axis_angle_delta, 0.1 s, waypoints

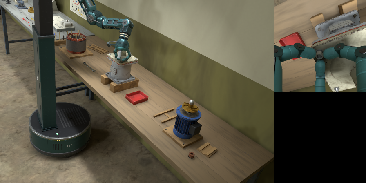R 285 -454 228, 0 2 -100, 66 75 2, 17, tips 0 -18 136, 13 8 136, -15 9 137. Base. Camera -478 -1921 986, 46 73 -51, 88 -46 13

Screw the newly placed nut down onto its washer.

position: -0.2 0.0 0.0; rotation: -0.02 -0.01 1.00 50.7; gripper: 1.9; thumb: 0.0 0.1 0.0; index: 0.1 0.1 0.0; middle: -0.1 0.0 -0.1
base: 0.0 0.0 0.0
